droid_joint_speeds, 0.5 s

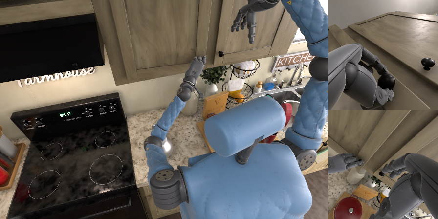R joints 161 17 -109 51 -60 104 -147, 396 -170 858, 0 0 -100, 100 -1 0, 96, tips 17 -13 122, 29 106 124, 6 107 125, -18 107 121. L joints 60 4 -43 94 -15 -19 33, 593 -92 651, 87 -49 -6, 12 32 -94, 10, tips 17 -28 123, 25 -63 125, 6 -45 64, -13 -42 57. Torso joints 610. Camera -242 294 1176, 70 -14 -70, -25 -97 -5

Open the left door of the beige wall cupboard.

[-0.01, -0.01, 0.00, -0.01, 0.00, 0.00, -0.01, 0.00, 0.000, 0.000, 0.000, 0.000, 0.000, 0.000, 0.000, 0.000, 0.000, 0.000, 0.000, 0.000, 0.04, 0.59, -0.17, 0.64, 0.58, 0.15, 0.20, 1.00, 0.000, 0.000, 0.000, 0.000, 0.000, 0.000, 0.000, 0.000, 0.000, 0.000, 0.000, 0.000, 0.000]
